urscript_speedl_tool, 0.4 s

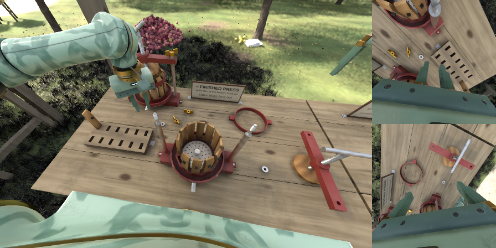R 441 196 270, -1 100 0, 43 0 -90, 110. L -153 324 313, 1 100 -1, -90 0 -44, 26. Base. Head 9 54. Camera 1368, 0 81 59, 100 0 0

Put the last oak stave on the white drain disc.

speedl(in_tool([0.000, 0.000, 0.000, 0.00, 0.00, 0.00]), a=5) # right
rq_move(0) # right
speedl(in_tool([-0.149, 0.195, 0.021, 0.01, -0.01, 0.58]), a=5) # left
rq_move(194) # left
set_base([0.000, 0.000, 0.000])
set_head([0.00, 0.00])
